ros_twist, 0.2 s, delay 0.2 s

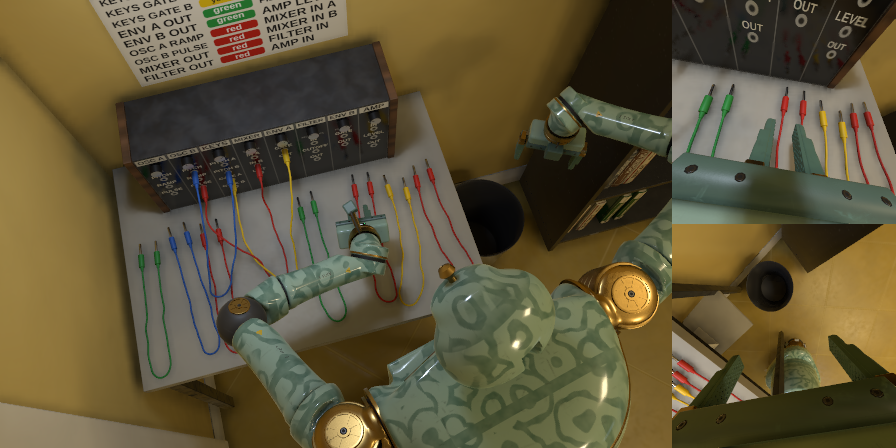R 414 -435 924, 0 -1 -100, -66 -75 1, 110. L 519 -8 881, 72 -26 -65, -33 -94 2, 23. Base. Camera 20 225 2227, 34 -12 -93, -46 -89 -6

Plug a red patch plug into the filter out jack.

right_twist: {linear: {x: 0.000, y: 0.000, z: 0.000}, angular: {x: 0.00, y: 0.00, z: 0.00}}
right_gripper: {position: 0.110}
left_twist: {linear: {x: 0.030, y: -0.007, z: -0.026}, angular: {x: 0.00, y: 0.00, z: 0.00}}
left_gripper: {position: 0.023}
cmd_vel: {linear: {x: 0.000, y: 0.000}, angular: {z: 0.00}}
